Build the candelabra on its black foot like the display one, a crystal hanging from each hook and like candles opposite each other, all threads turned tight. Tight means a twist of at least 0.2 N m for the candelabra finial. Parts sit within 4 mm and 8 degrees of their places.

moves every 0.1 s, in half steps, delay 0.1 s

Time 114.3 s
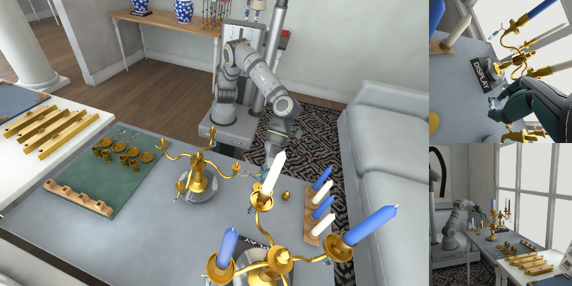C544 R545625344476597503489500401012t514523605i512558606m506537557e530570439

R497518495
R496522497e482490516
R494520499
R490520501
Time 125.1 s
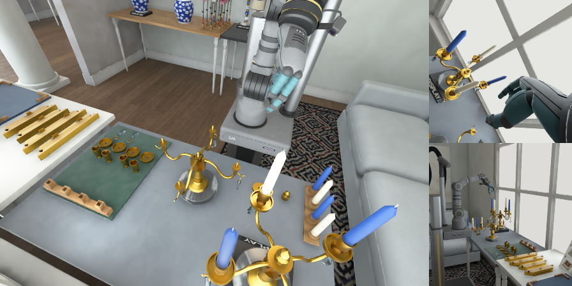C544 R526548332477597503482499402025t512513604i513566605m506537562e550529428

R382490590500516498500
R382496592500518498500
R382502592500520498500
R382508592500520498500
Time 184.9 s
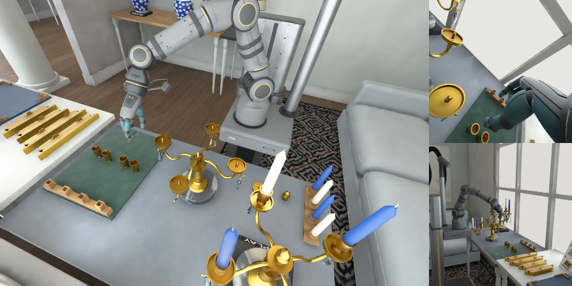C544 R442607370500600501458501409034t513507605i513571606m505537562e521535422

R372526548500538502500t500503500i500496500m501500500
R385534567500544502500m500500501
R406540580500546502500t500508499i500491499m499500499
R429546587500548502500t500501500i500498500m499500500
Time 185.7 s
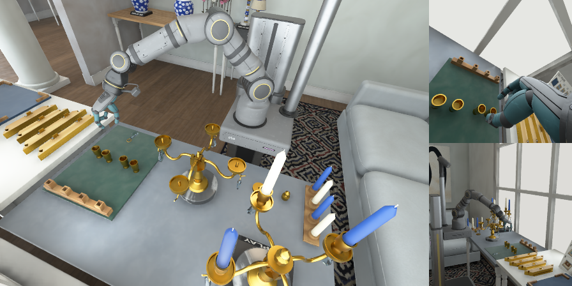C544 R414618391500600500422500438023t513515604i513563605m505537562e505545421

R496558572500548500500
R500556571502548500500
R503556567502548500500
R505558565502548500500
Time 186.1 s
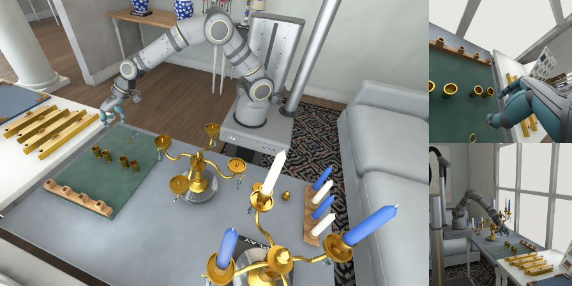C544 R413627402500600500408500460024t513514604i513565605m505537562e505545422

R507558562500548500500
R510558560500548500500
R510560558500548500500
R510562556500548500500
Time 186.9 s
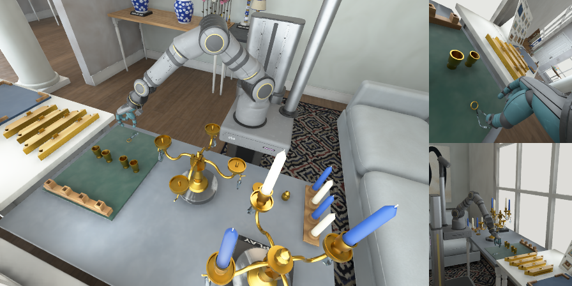C544 R416646421501600500401501512024t513514604i513565605m505537562e502549414

R508564529500534502500
hold
hold
R500508500
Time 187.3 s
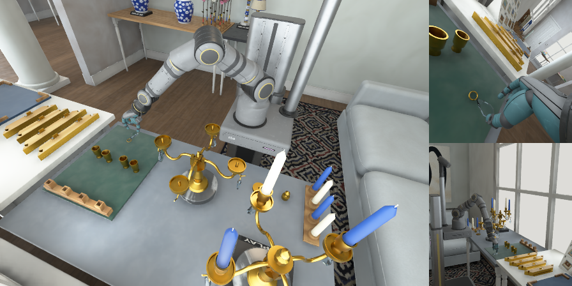C544 R417654425500600500404500529024t513514604i513565605m505537562e499555408

hold
hold
R502520500
R502534502502502498500
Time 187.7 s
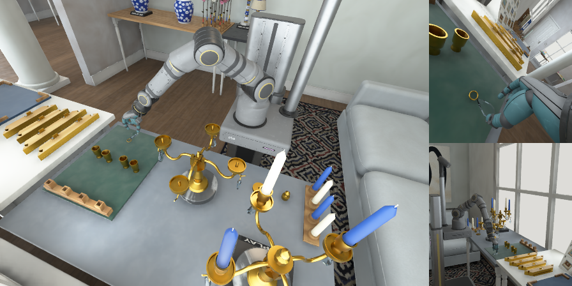C544 R417655425500600500405500530024t513514604i513565605m505537562e499556407

R502544502
R502542500
R502530500500500500500
R500516500
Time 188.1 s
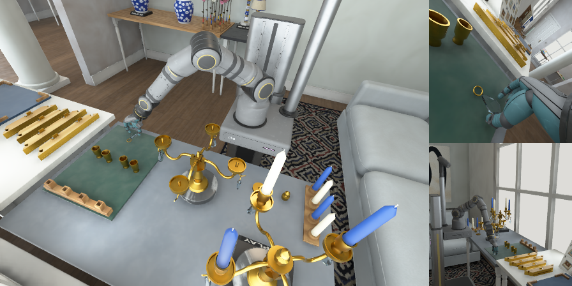C544 R417661426501600501405501531024t513514604i513565605m505537562e497559407

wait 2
R502508498t500503500i500498500
Rt500505500i500495500
hold
Rt500504500
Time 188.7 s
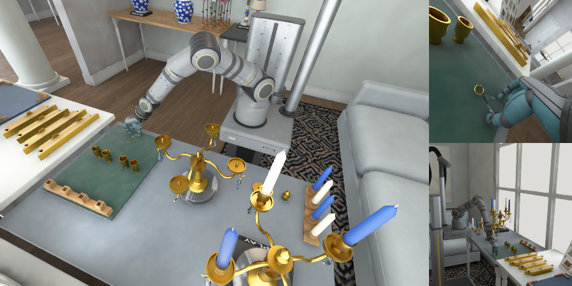C544 R417661426500600500405500531022t513515604i513564605m505537562e496559408

Rt500504500i500494500
R502510498t500504500
R502510498500502498500t500504500i500494500
Rt500504500i501493500
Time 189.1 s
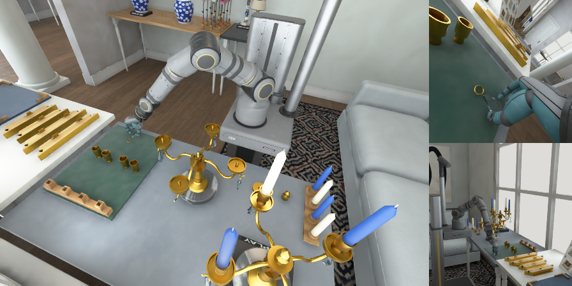C544 R417661426500600500405499531017t513520604i512563606m505537562e496559408

Rt500504500i501493499
R504510499t500504500i501491499
Rt500504500
Rt500500499i500497499
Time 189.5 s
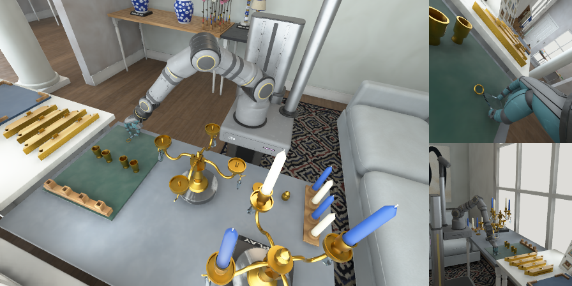C544 R417661426499600501405499532012t513523605i513560606m505537562e496560407

Rt500504498i501493498m500500499
Rt500506498i501491498m500500497
hold
Rt500505499m500500497
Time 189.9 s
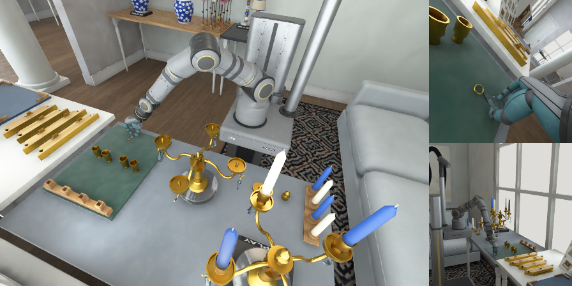C544 R417661426500600501405499532011t513524604i513560605m505537561e496560407

Rm500500497
R503506496500498498500
R503486490500492498500m500500497
R503462480498486498500
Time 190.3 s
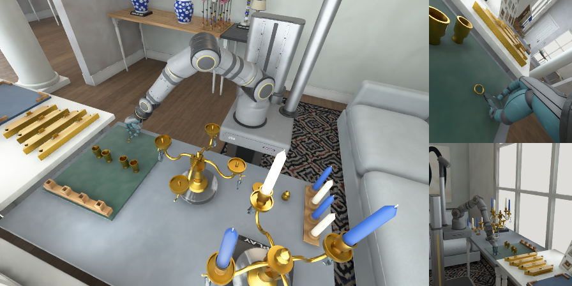C544 R417661426500600501405499531011t513524604i513559605m505537557e496560407

R502436458498474500500
R501422436498464500500t500504499i500496499m500501499
R502420417498454500500t500503499m500501500
R503424409498450500500m500500501
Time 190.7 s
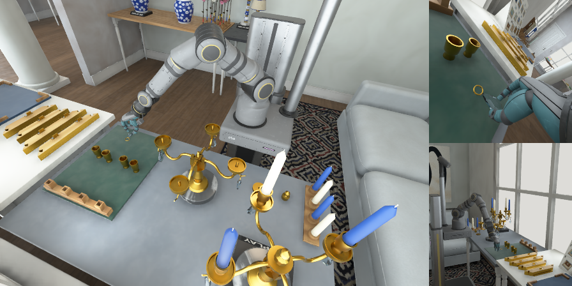C544 R417652419500600500402500518012t513523604i512558605m505537555e499554409

R505428408498448500500
R505434410496448499500i501497500m500500502
R507440410496448499500
R508444412496448499500
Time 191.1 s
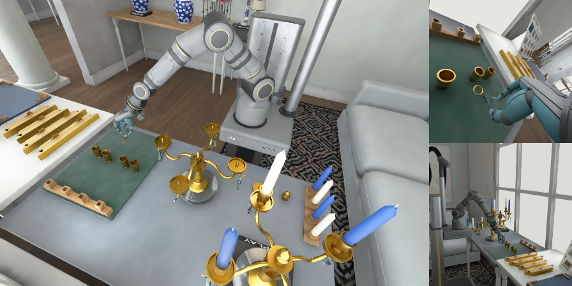C544 R418641405500600499401500490012t513523604i513559605m505537556e505547414

R510448413498448500500
R512452415498448500500
R514456415498448500500
R516460415496450499500
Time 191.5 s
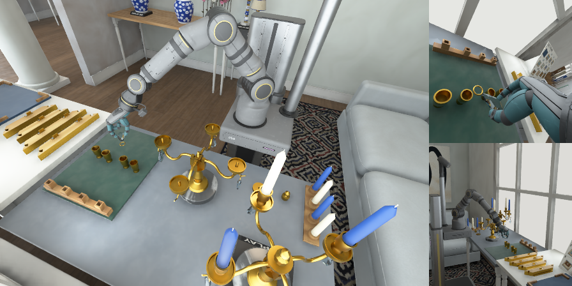C544 R420632391501600498407500463012t513523604i513559606m505537557e507544418

R520464414496450499500
R522468414496450497500
R527472413496448497500
R528474415498448498500
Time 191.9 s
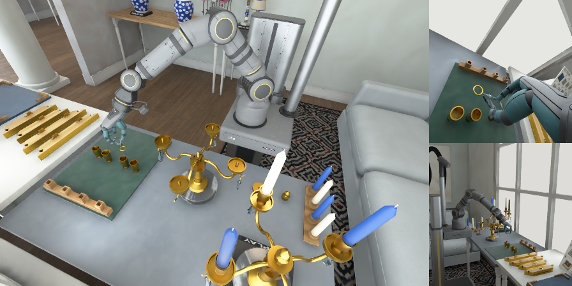C544 R423626378502600497421500439012t513523604i513559606m505537557e506544419

R530478415498448498500
R532482416498448498500
R534484414498448498500
R538486415498448498500
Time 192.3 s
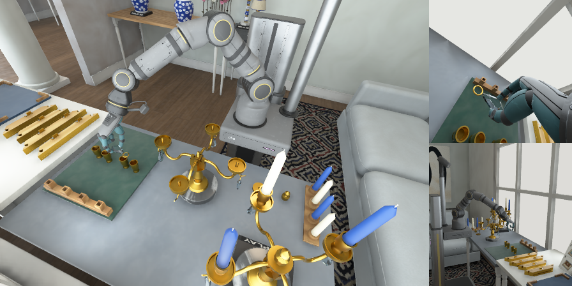C544 R428622365504600497441500419012t513523604i513559606m505537557e505546419

R542488415498450498500t501503500i500496499
R544490417498450498500
R546490418498450498500
R550492416498448498500
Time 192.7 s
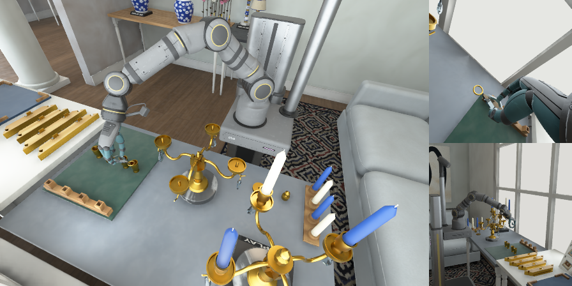C544 R434620351506600498466500406012t513523604i513558605m505537557e502549416

R552494417498448498500
R558494415498448498500
R560496416499450496500
R566498417498450498500
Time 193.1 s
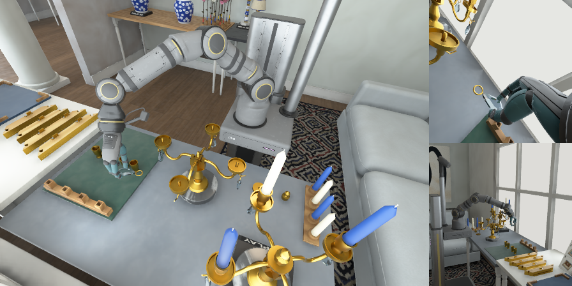C544 R443618338508600500493500400012t513523604i513558605m505537557e499553411

R570500417500450498500
R577504416500448498500
R585508417500448498500
R592516422501450496500
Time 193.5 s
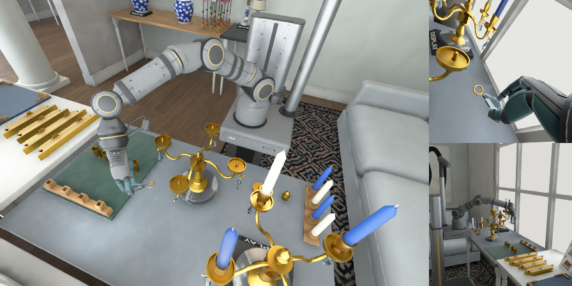C544 R454618325509600502521500402012t513523604i513558605m505537557e498559403

R591526440500456498500
R582534461500464498500
R557528482
R531518492500488498500
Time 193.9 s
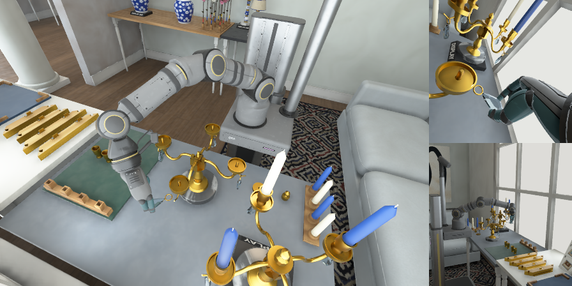C544 R467622316509599504543500410012t513523604i513558605m505537557e499564395

hold
hold
hold
R498498500
R496494499
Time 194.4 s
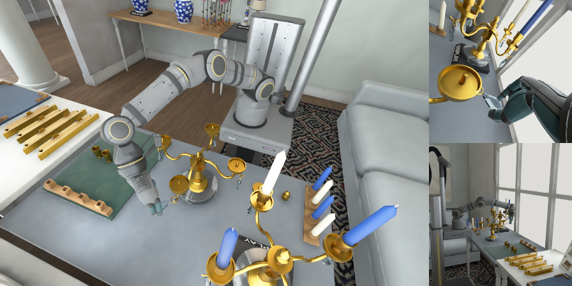C544 R470623316510599505546500411012t513523604i513558605m505537557e500565395

R496500499
R498512502
R502520502
R503522505
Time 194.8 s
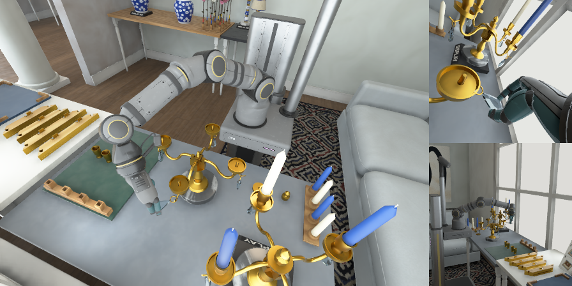C544 R470623316510599505546500411012t513523604i513558605m505537557e499565394

R505520509
R504520513
R502530514
R498538514
